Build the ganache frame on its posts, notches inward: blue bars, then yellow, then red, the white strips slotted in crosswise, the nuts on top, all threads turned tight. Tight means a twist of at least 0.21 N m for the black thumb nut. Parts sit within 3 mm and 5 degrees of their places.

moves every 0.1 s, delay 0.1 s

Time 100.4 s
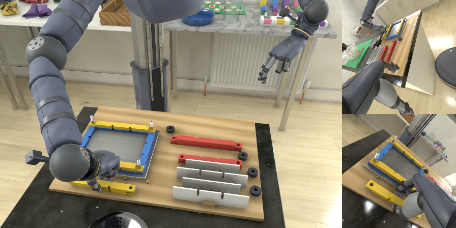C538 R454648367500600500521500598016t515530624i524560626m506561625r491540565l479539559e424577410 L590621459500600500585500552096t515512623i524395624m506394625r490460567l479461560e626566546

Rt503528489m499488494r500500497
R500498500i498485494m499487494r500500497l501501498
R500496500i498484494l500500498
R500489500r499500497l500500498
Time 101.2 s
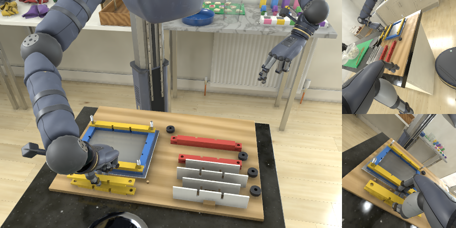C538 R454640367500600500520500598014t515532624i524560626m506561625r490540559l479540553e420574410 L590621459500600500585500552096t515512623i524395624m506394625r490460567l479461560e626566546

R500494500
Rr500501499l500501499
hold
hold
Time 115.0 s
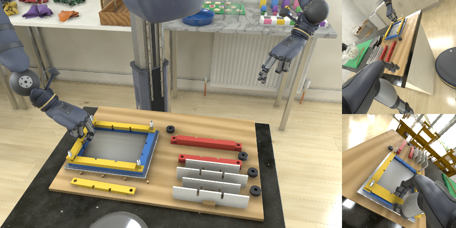C538 R432643406503600502598498481014t515531624i523560625m506560625r490542557l480538554e383527438 L590621459500600500585500552096t515512623i524395624m506394625r490460567l479461560e626566546

R499506500
R499505500
R500503500
hold
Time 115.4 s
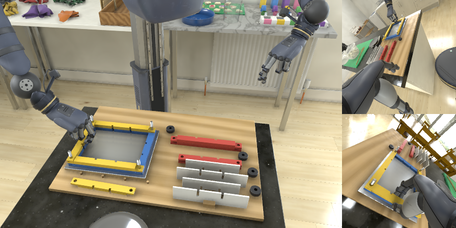C538 R432645406503600502598498481014t515531624i523560625m506560625r490542557l480538554e383529437 L590621459500600500585500552096t515512623i524395624m506394625r490460567l479461560e626566546

hold
hold
Rt502514496i499492498m500494498l500500501
Rt499500500i500499500m500499500l500500501
Rt500498500i500501500m500501500l501500500
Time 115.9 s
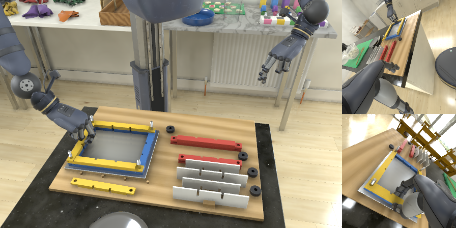C538 R432645406503600502598498481015t515530624i524560626m507561625r490542557l479538554e383529437 L590621459500600500585500552096t515512623i524395624m506394625r490460567l479461560e626566546

Rt500498500i500503500m500503500l501500500
Rt500497499i500504499m500504499
Rt500496500i500507500m500505500r500499502l500500501
Rt500497500i500505500r500500504l500500502
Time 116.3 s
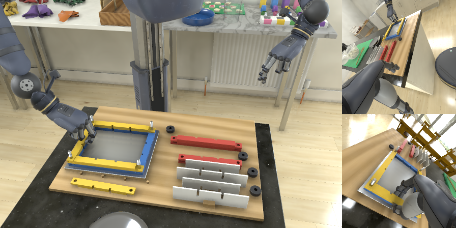C538 R432645406502600502598498481021t515527624i524563625m507564625r490542557l479538554e383529437 L590621459500600500585500552096t515512623i524395624m506394625r490460567l479461560e626566546

Rt500499500r500499503l500501504
R500499500m500501500r500499506
R500496500l500501503
R501492498500497500500r500500504
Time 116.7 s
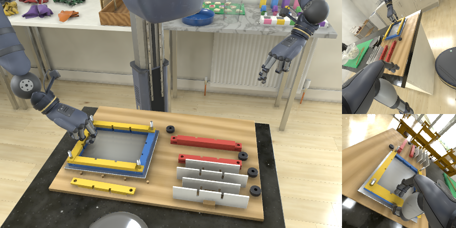C538 R432645406503600502598498481027t515525624i524568626m507567625r490540562l479539558e383528437 L590621459500600500585500552096t515512623i524395624m506394625r490460567l479461560e626566546

R504489493500492500500r500500502
R509489486500483500500l500500501
R514491477500474500500r500500501
R518495470500466500500
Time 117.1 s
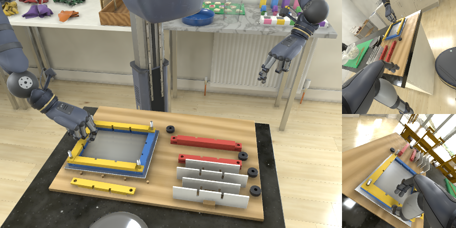C538 R435640402502600502600498499027t515525624i524568626m507567625r490540565l479539559e385529434 L590621459500600500585500552096t515512623i524395624m506394625r490460567l479461560e626566546

R520498464499460500500
R519500461498456501500
R520500460498455501500e529572474
R521500461499456501500e544565469
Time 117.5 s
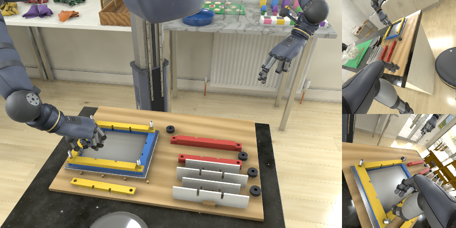C538 R443639387501600501583498555027t515525624i524568626m507567625r490540566l479539560e392555425 L590621459500600500585500552096t515512623i524395624m506394625r490460567l479461560e626566546

R523500461498456501500
R521501465498460501500
R518502472499467501500
R512503480499476500500
